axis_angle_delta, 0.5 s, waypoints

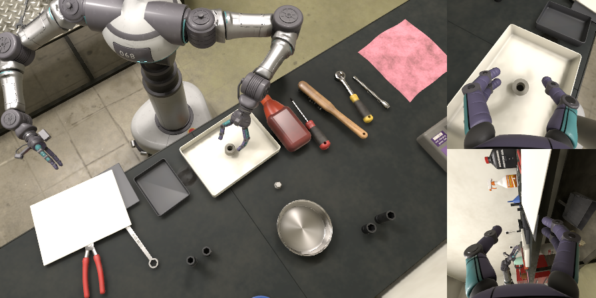R 450 -169 49, 56 82 -11, -6 -9 -99, 50, tips 0 -31 96, 8 30 97, -8 31 97. L 302 323 80, 70 -24 -67, -33 -95 0, 51, tips 0 32 96, 8 -31 97, -8 -31 97. Camera 651 369 965, -34 -7 -94, -19 98 0

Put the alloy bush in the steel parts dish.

right position: 0.0 0.0 0.0; gripper: 5.0; thumb: 0.0 0.0 0.0; index: 0.0 0.0 0.0; middle: 0.0 0.0 0.0
left position: -0.2 -0.2 -5.5; thumb: 0.0 0.0 0.0; index: 0.0 0.0 0.0; middle: 0.0 0.0 0.0
